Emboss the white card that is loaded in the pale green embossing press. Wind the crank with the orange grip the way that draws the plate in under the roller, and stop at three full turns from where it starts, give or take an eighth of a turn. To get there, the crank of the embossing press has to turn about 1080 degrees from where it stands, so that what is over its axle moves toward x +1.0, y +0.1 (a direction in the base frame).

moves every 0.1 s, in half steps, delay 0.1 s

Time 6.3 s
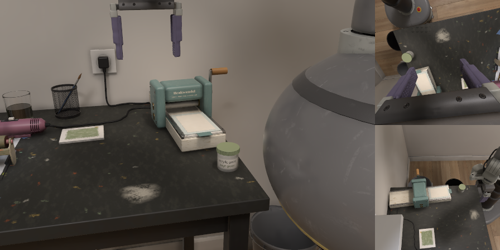C521 R481529410500600500402500481094e522401385

hold
R500504500
R500518500e500518500
R500536500e500536500
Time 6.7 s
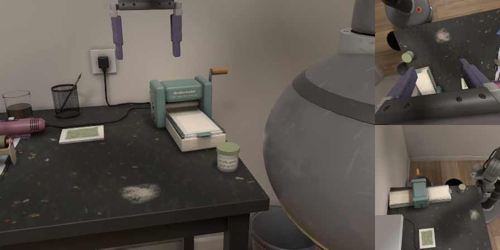C521 R481529410500600500402500481094e522401385

R500554500e498552502
R500560500e496556504
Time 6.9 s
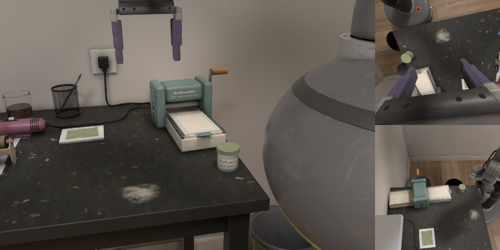C521 R481532410500600500402500481094e522403386

R500556500e496554502
R500550500e500550498
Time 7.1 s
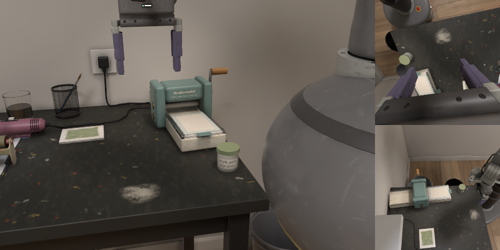C521 R481537410500600500402500481094e522408386

R500536498e508542494
hold
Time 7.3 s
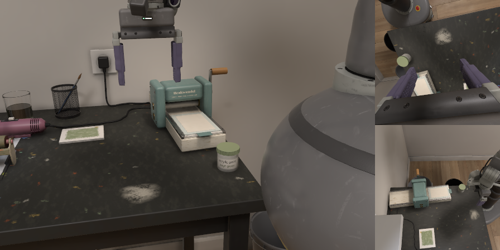C521 R481542410500600500402500481094e521413386

hold
hold
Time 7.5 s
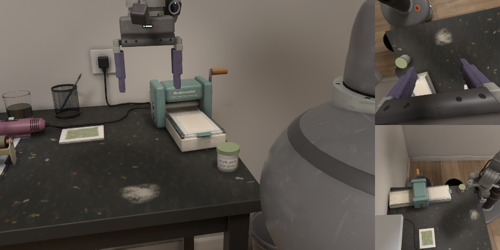C521 R481545410500600500402500481094e522416385

hold
hold
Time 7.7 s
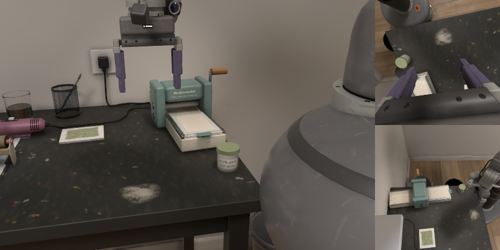C521 R481544410500600500402500481094e523416385

hold
R522494524508486502500
R541488545514472502500
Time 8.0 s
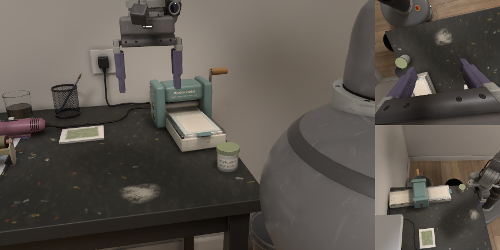C521 R481545410500600500402500481094e522416385

R557484563520462502500
R559484567522460502500
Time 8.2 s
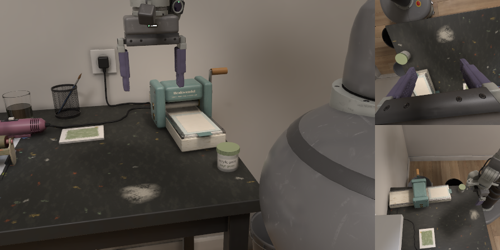C521 R484544413499600504403500474094e524415385

R557484569522460502500
R555484571522460504500
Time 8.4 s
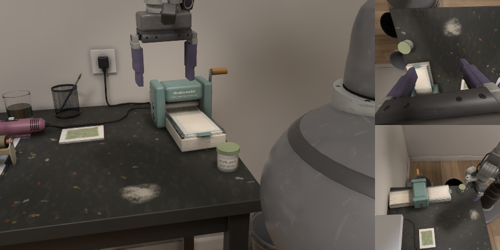C521 R489542419498599510407502462094e528413385

R555486571522460504500
R553488571522460504500
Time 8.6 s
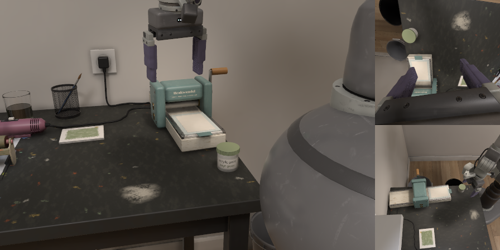C521 R494541426495599516413504451094e531412385

R551490571522460502500
R551490573524460502500
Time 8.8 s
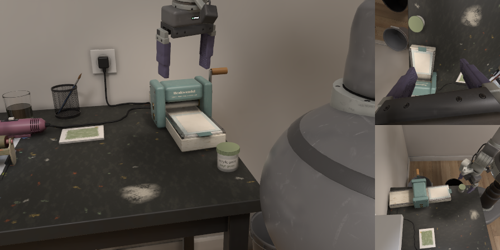C521 R500540433491597523421507439094e536411387

R549492575522460502500
R547492573522460504500
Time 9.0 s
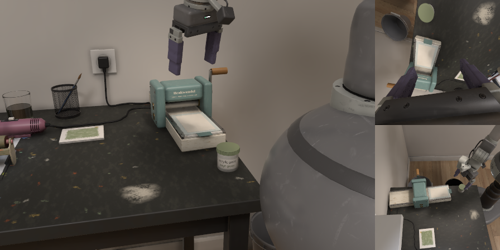C521 R503539438488596527427510432094e537411388

R545494575522460504500
R545496575522460504500
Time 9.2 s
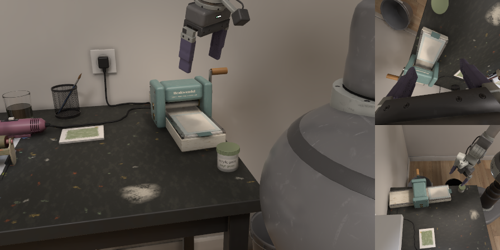C521 R507539445484594531436514424094e541411390

R543498577522460504500
R543498577522460504500
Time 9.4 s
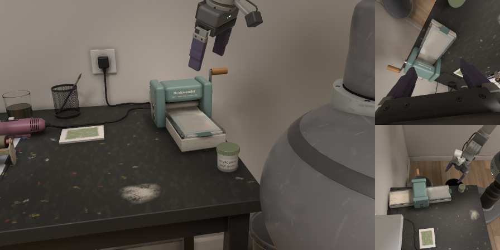C521 R511538451479591535446519418094e545412393

R541498579524460504500
R539500577522460504500
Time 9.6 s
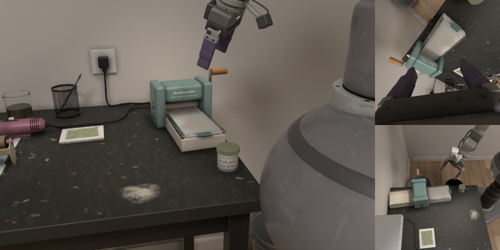C521 R515538458473589538456524413094e551414397

R537502577522460504500e577536547
R537502579522460504500
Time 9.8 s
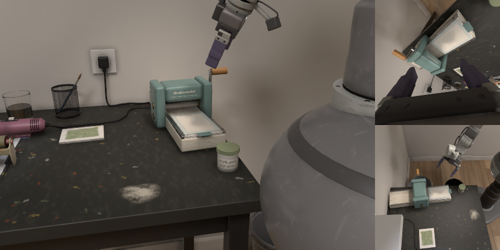C521 R518538465468586540467530410094e557416401

R535504579522460504500
R531504579522460504500
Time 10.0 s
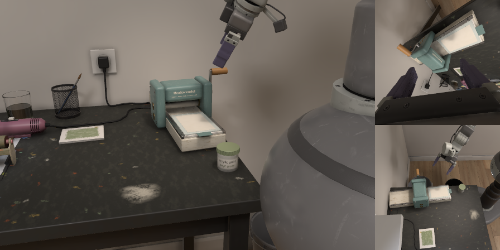C521 R522539472462583542478536409094e565420405

R531506579522460504500
R529506580522458504500
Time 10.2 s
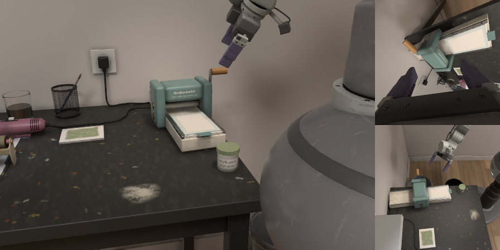C521 R525539479456580542489541410094e571424409

R529510578522458504500
R529512578522460504500
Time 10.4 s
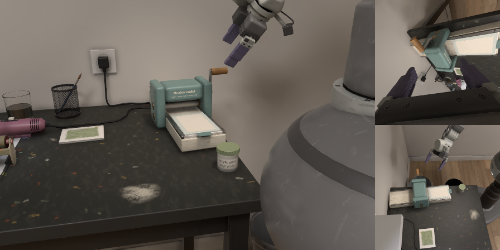C521 R527540486450576541500547412094e573429412

R527514578524460504500
R523512574522462504500
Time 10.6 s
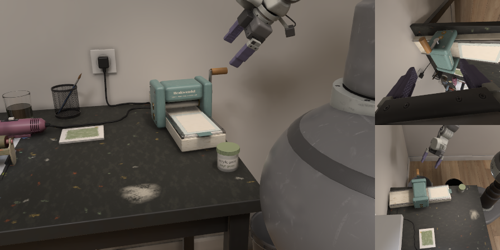C521 R530541493444573539510553416094e575434416

R517508552516474502500
hold
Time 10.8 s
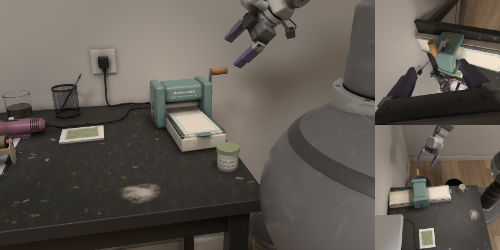C521 R532542500439570537520559421094e576440420

R502500506
hold
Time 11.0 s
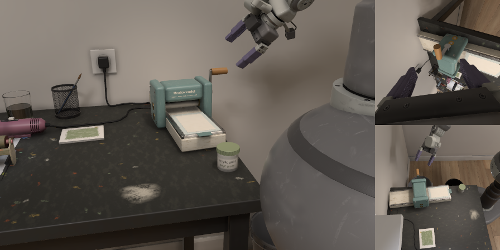C521 R533543503436569535524561425094e577443422

hold
R482528512500502500460
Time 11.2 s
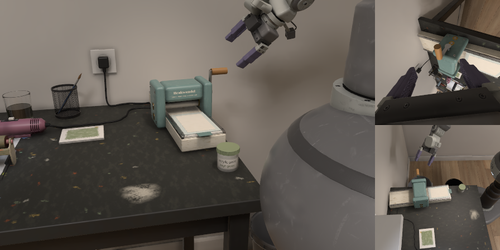C521 R533543503437569536524561425094e577443422

R464556525500502500460
R449578535500502500460
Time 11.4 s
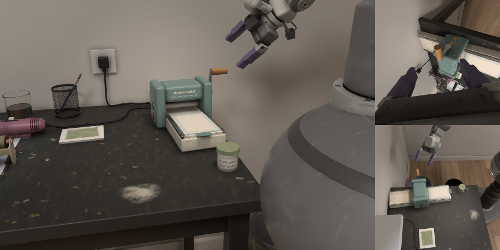C521 R533544503437568536524561425094e576444422

R445578537
R454560529502502500460
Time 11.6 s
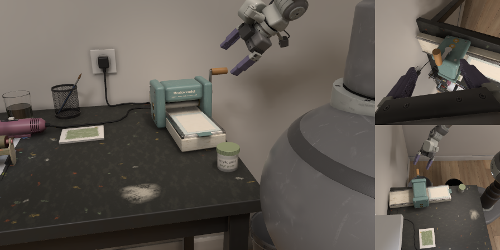C521 R528551506437569536523561424084e574451426

R464542521
R480520512
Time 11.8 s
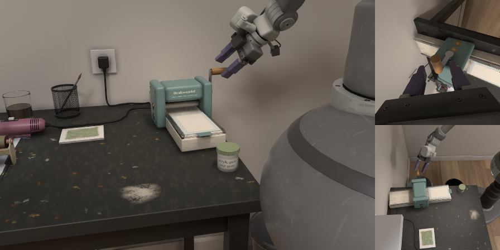C521 R524557509437569536523561424044e571457429

R492508504
hold
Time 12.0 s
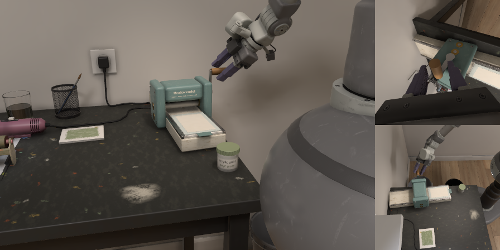C521 R521559511437568536523561425044e569460430

hold
hold
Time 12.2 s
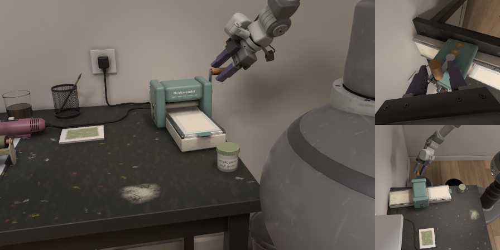C521 R521560511437568537523562425044e569460430

R500498500500500502475
hold
hold
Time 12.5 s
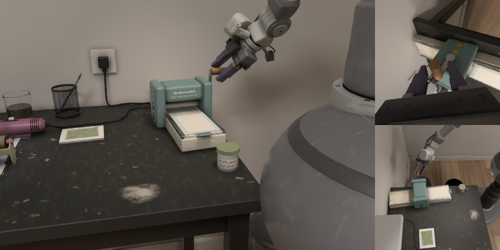C521 R521560511437568537523562425044e569460430

hold
hold
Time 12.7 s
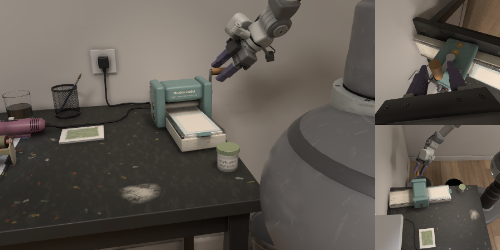C521 R521560511436568537522562425032e570461430

hold
R498500504
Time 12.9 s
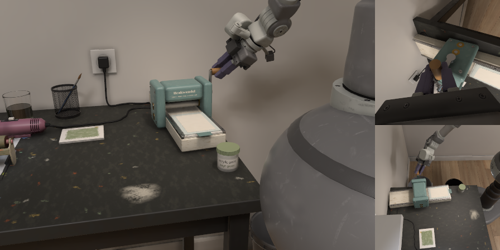C521 R521559511436568537522562425021e570461430

R491504530
R483512558
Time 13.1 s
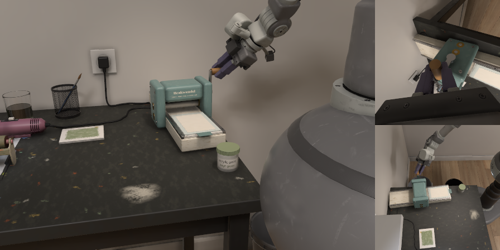C521 R521559511436568537523562425021e570461430

R477530576
R477552574
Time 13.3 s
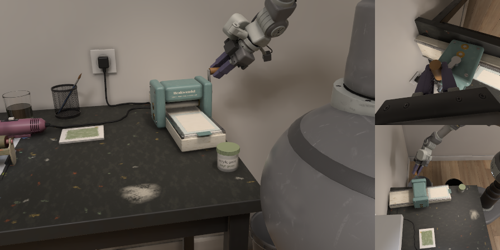C521 R519561517436568536523561424021e567464431

R483570556
R489584536
